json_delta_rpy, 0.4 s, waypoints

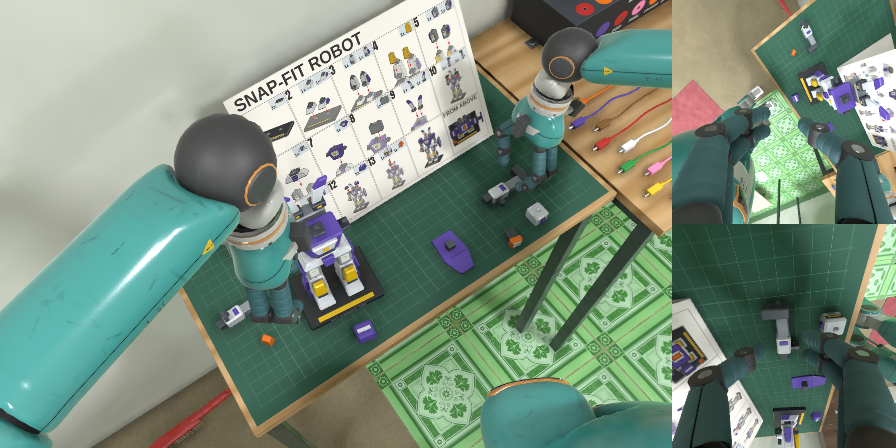R 489 -320 60, -3 23 -97, -100 4 4, 39, tips 0 -29 145, 12 28 147, -12 28 146. L 404 117 335, 1 0 -100, 80 -60 1, 30, tips 0 24 146, 12 -23 147, -12 -23 147. Base. Camera 142 137 898, 46 -16 -88, -52 -84 -12

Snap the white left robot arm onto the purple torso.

{"right": {"position": {"x": -0.1, "y": 0.0, "z": -7.7}, "rotation": {"roll": -0.3, "pitch": -0.2, "yaw": -0.3}, "thumb": {"thumb_x": 0.0, "thumb_y": 0.0, "thumb_z": -0.2}, "index": {"index_x": 0.0, "index_y": 0.4, "index_z": 0.1}, "middle": {"middle_x": 0.0, "middle_y": -0.3, "middle_z": 0.0}}, "left": {"position": {"x": 0.3, "y": 0.3, "z": -0.3}, "thumb": {"thumb_x": 0.0, "thumb_y": 0.1, "thumb_z": 0.0}, "index": {"index_x": 0.0, "index_y": 0.2, "index_z": 0.0}, "middle": {"middle_x": 0.0, "middle_y": -0.7, "middle_z": 0.0}}}
